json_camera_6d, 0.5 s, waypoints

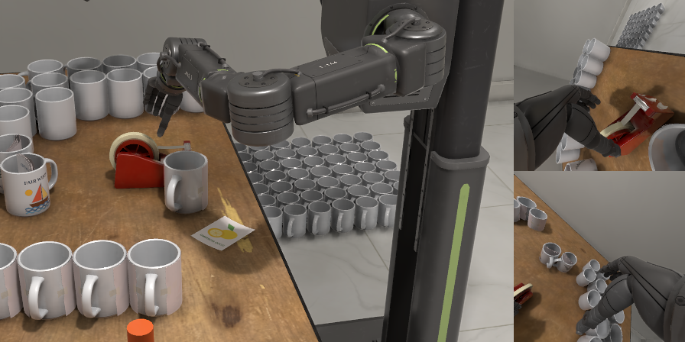R -279 -343 1658, -2 88 48, -98 9 -20, 81, tips 13 -10 103, 18 89 104, 3 90 105, -11 90 102, -24 88 86. L -186 -97 1663, -36 83 42, 10 48 -87, 75, tips 13 4 104, 18 -83 105, 4 -83 106, -10 -83 102, -23 -82 89. Camera 1654, 2 -88 -48
{"right": {"position": [-0.279, -0.343, 1.658], "rotation": [0.219, 0.472, -0.854, -0.976, 0.090, -0.201], "gripper": 0.081, "thumb": [0.013, -0.010, 0.103], "index": [0.018, 0.089, 0.104], "middle": [0.003, 0.090, 0.105], "ring": [-0.011, 0.090, 0.102], "little": [-0.024, 0.088, 0.086]}, "left": {"position": [-0.186, -0.097, 1.663], "rotation": [0.928, 0.272, 0.255, 0.099, 0.479, -0.872], "gripper": 0.075, "thumb": [0.013, 0.004, 0.104], "index": [0.018, -0.083, 0.105], "middle": [0.004, -0.083, 0.106], "ring": [-0.010, -0.083, 0.102], "little": [-0.023, -0.082, 0.089]}}

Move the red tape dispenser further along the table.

{"right": {"position": [-0.280, -0.343, 1.658], "rotation": [0.219, 0.473, -0.853, -0.975, 0.089, -0.202], "gripper": 0.081, "thumb": [0.013, -0.010, 0.103], "index": [0.018, 0.089, 0.104], "middle": [0.003, 0.090, 0.105], "ring": [-0.011, 0.090, 0.102], "little": [-0.024, 0.088, 0.086]}, "left": {"position": [-0.198, -0.020, 1.706], "rotation": [0.928, 0.273, 0.255, 0.099, 0.479, -0.872], "gripper": 0.074, "thumb": [0.013, 0.004, 0.104], "index": [0.017, -0.082, 0.105], "middle": [0.004, -0.083, 0.105], "ring": [-0.010, -0.082, 0.102], "little": [-0.024, -0.083, 0.088]}}
